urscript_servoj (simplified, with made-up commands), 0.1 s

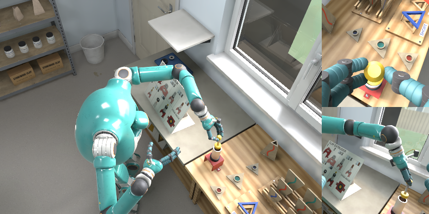R joints 13 51 43 133 126 -70 52, 306 -238 445, 37 92 -7, 89 -34 29, 126, tips 0 -75 146, 12 74 147, -12 74 147. L joints 98 36 -67 89 -117 71 -40, 593 -48 297, 58 -28 -77, -46 -89 -2, 17, tips 0 18 144, 12 -17 145, -12 -17 146. Torso joints 480. Base. Camera 351 -974 1665, -5 63 -78, 100 9 1
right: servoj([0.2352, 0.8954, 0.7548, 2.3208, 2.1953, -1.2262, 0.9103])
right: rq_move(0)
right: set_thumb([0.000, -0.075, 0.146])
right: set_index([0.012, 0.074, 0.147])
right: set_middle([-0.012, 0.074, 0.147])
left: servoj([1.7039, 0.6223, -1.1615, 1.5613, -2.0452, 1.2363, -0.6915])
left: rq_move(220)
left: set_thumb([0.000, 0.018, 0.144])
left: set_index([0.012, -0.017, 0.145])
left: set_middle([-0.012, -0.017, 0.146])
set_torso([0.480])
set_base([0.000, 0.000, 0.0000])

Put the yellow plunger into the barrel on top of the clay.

right: servoj([0.2350, 0.8944, 0.7542, 2.3212, 2.1953, -1.2260, 0.9100])
left: servoj([1.6933, 0.6012, -1.1721, 1.5333, -2.0637, 1.2133, -0.6973])
left: rq_move(249)
left: set_thumb([0.000, 0.004, 0.139])
left: set_index([0.012, -0.006, 0.141])
left: set_middle([-0.012, -0.007, 0.142])
set_base([0.000, 0.000, 0.0001])
